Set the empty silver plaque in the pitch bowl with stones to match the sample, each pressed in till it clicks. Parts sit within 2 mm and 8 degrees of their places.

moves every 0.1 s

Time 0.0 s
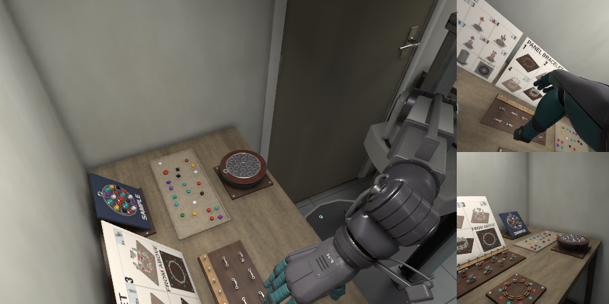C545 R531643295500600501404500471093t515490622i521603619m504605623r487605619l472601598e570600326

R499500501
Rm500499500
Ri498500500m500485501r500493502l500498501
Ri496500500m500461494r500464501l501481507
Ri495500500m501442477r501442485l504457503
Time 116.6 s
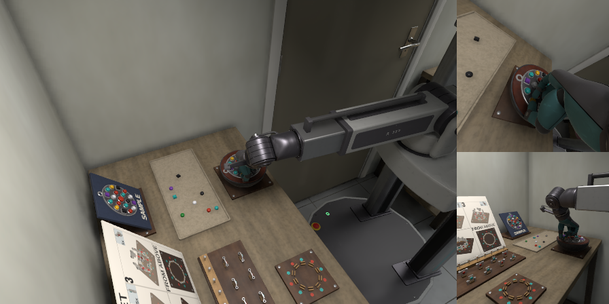C545 R511698417501600495480505598000t518537603i520558602m507533576r492530569l483531561e543646401

hold
hold
Rt500501499i500497499r500500499
Rt500499500i500500499r500500501l499500500
R500496501i500501500r499500500l499500500
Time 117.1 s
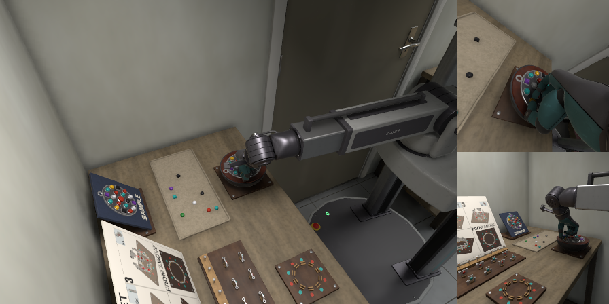C545 R511697417501600495480505598000t517537603i519558603m507533576r492530570l482531561e543645401

R498492500r500500499l501500500
R491491498t500497500i499504501m500501503r500500502l501501502
R481493496t500497500m500502507r500500504l500501506
R470497494501500500500m499502508r500500505
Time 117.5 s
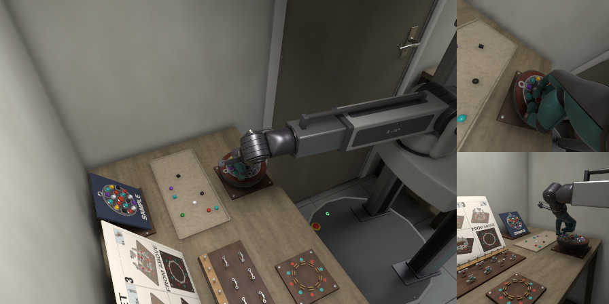C545 R506694415501600495480505598000t517534603i519562604m507534581r491530573l482531564e539643400

R463501492m500501503r500501503l499501504
R458507490502500501500m500501503r500501503l500501502
R456512490m500501503l500501502
R458518490502500501500r500501502l501501504
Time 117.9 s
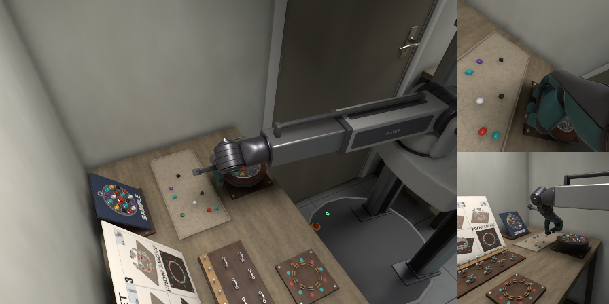C545 R488697411501600498480502598000t517533604i518562604m507535585r491531577l482532568e522645394

R463522492m499501502
R473523494501500501500l500500502
R484523496501500501500l500500501
R492518498
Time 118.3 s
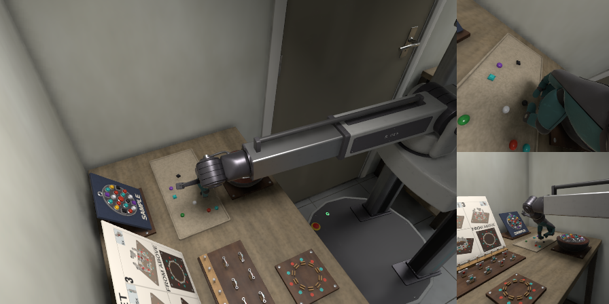C545 R478707408501600500481500598001t517533604i518562604m506536587r492532578l482532570e511654390

R497512500
R499506501
hold
hold
hold
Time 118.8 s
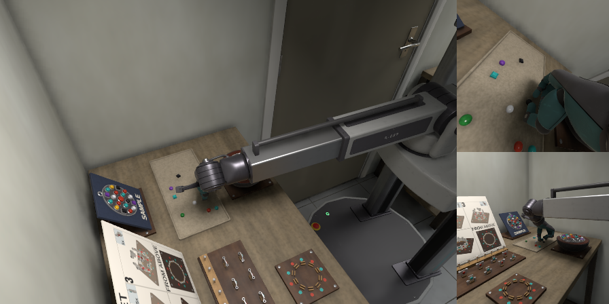C545 R478709408500600500480500598001t517533604i518562604m506536587r492532578l482532570e510657390

R498505500t500503501i500497500
R497509499t500505500i501495499
R497508500t500504500
Rt500503500i501495499
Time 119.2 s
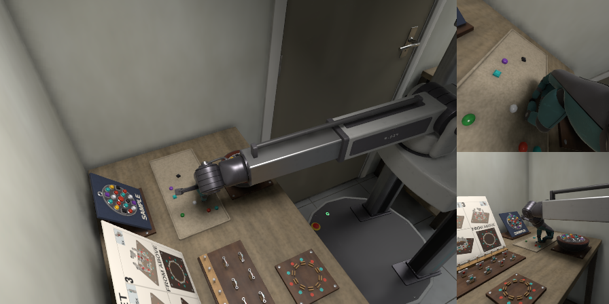C545 R477712408500600500480500598000t517537604i519559604m506536587r492532578l482532570e509659390

Rt500499500i500499500
Rt500501498i500498498m501500498r500499498l501500499
R500501500i500498498m501498496r500499496l501499496
Rt500503498i500497498m500498496
